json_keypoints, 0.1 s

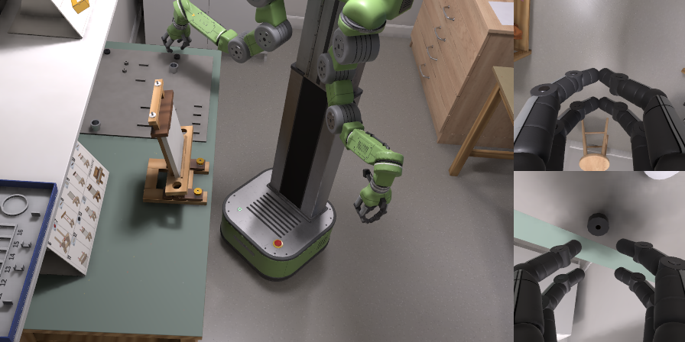R 104 -643 67, -9 -34 -94, 97 -25 0, 36, tips 18 -26 146, 18 26 146, -18 26 147, -18 -26 146. L 240 501 150, 0 0 -100, -88 47 0, 0, tips 19 5 146, 18 -8 146, -18 -7 146, -18 6 146. Base. Camera 1347 920 1579, -51 -41 -76, -71 70 10
{"right": {"points": [113.8, -602.3, 179.9, 76.3, -635.7, 67.4, 130.9, -649.7, 67.4], "thumb": [18.5, -26.3, 146.5], "index": [18.4, 26.1, 146.5], "middle": [-18.4, 25.6, 146.6], "ring": [-18.4, -26.1, 146.5]}, "left": {"points": [240.0, 501.1, 270.2, 230.8, 505.8, 150.2, 248.4, 496.4, 150.1], "thumb": [18.8, 5.5, 145.9], "index": [18.4, -7.5, 146.3], "middle": [-18.4, -6.7, 146.0], "ring": [-18.4, 6.3, 146.1]}, "base": [0.0, 0.0, 0.000]}

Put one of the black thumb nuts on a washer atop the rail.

{"right": {"points": [113.8, -601.6, 154.1, 76.2, -634.8, 41.4, 131.0, -648.9, 41.5], "thumb": [18.5, -26.5, 146.5], "index": [18.4, 26.5, 146.7], "middle": [-18.4, 26.0, 146.7], "ring": [-18.4, -26.5, 146.6]}, "left": {"points": [239.8, 501.0, 270.3, 230.6, 505.6, 150.3, 248.3, 496.2, 150.2], "thumb": [18.8, 2.8, 144.4], "index": [18.4, -3.8, 144.5], "middle": [-18.4, -3.6, 144.0], "ring": [-18.4, 2.8, 144.4]}, "base": [0.0, 0.1, 0.000]}
